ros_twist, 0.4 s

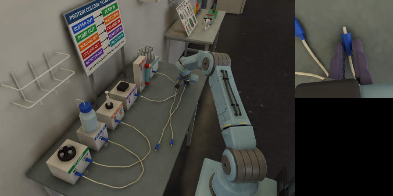R 412 -628 20, -3 -43 -90, -100 5 1, 12. Base. Camera 192 491 821, 31 -70 -64, -92 -39 -2

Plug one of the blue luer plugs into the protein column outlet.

twist: {linear: {x: 0.042, y: 0.036, z: 0.099}, angular: {x: -0.02, y: 0.24, z: 0.60}}
gripper: {position: 0.000}
cmd_vel: {linear: {x: 0.000, y: 0.000}, angular: {z: 0.000}}
